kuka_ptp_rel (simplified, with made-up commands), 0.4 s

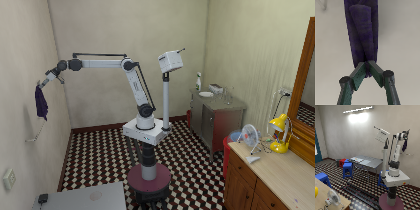R joints 44 17 86 0 40 1, 635 -578 1363, 55 -53 -64, 70 72 0, 5. Torso joints 290. Base. Camera 1571 1127 1923, -77 -50 -40, -53 85 -1

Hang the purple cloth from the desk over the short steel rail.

PTP_REL {A1 0.14, A2 8.57, A3 -1.71, A4 0.38, A5 -2.03, A6 -0.39}
GRIP(4.3)
